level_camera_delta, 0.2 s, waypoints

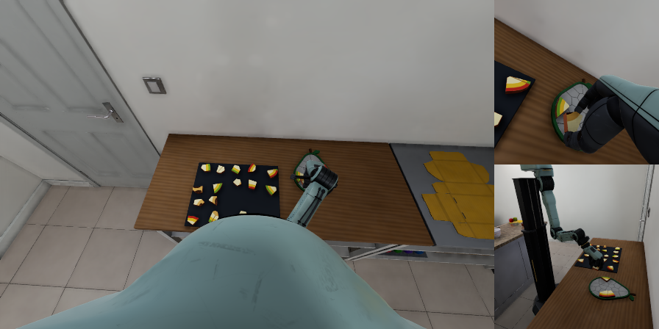R 281 805 446, 0 100 0, 30 0 96, 26, tips 19 25 149, 19 86 150, 8 54 76, -14 52 67. Base. Camera 1762, 0 83 55, 100 0 0

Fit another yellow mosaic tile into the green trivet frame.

R531490517500471500485t501514497i502487497m500500500r500500500 B500500500
